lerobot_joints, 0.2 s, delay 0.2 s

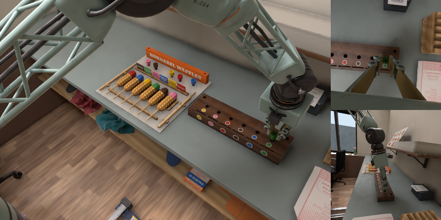R joints 32 55 81 16 30 -43, 900 -483 876, 27 0 -96, -4 -100 -1, 23. Torso joints 154. Camera 252 -576 1622, 48 47 -74, 65 -76 -7
{"j1.pos": 31.8, "j2.pos": 55.4, "j3.pos": 81.5, "j4.pos": 16.3, "j5.pos": 30.4, "j6.pos": -42.6, "grip.pos": 13, "t1.pos": 154.4}

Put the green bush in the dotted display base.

{"j1.pos": 31.5, "j2.pos": 55.6, "j3.pos": 81.5, "j4.pos": 15.3, "j5.pos": 30.0, "j6.pos": -41.7, "grip.pos": 0, "t1.pos": 154.4}
